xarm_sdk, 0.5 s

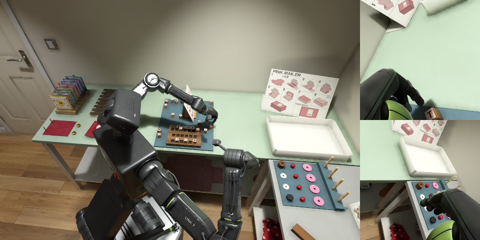R 360 -375 291, 0 0 -100, 100 0 0, 96, tips 15 -12 123, 21 106 124, 4 106 125, -13 107 122, -28 104 102. L 614 41 71, 0 0 -100, -98 17 0, 14, tips 15 -26 124, 15 -68 125, 6 -44 74, -10 -40 66, -21 -39 60. Base. Camera -138 -607 1107, 42 55 -72, 78 -62 -2
right.set_servo_cartesian([360.1, -375.2, 290.6, -179.9, -0.1, 90.0])
right.set_gripper_position(850)
right.move_thumb(14.9, -12.0, 123.1)
right.move_index(21.1, 105.6, 124.2)
right.move_middle(3.9, 106.3, 125.3)
right.move_ring(-12.6, 106.7, 121.6)
right.move_little(-28.2, 104.3, 102.2)
left.set_servo_cartesian([613.8, 41.0, 70.8, -179.8, 0.3, -100.0])
left.set_gripper_position(125)
left.move_thumb(14.6, -26.4, 124.3)
left.move_index(15.4, -67.5, 125.3)
left.move_middle(5.8, -43.7, 74.5)
left.move_ring(-9.9, -39.8, 66.1)
left.move_little(-21.3, -38.9, 59.6)
base.move(0.0, 0.0, 0.0)

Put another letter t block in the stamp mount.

right.set_servo_cartesian([360.2, -375.2, 290.5, -179.9, -0.1, 90.0])
left.set_servo_cartesian([616.3, 41.0, 42.4, -180.3, 0.2, -100.0])
left.set_gripper_position(122)
left.move_thumb(14.7, -26.2, 124.4)
left.move_index(15.3, -67.1, 125.2)
left.move_middle(5.7, -43.9, 74.8)
left.move_ring(-10.0, -39.8, 65.9)
left.move_little(-21.0, -38.8, 59.7)
base.move(0.1, 0.0, 0.0)
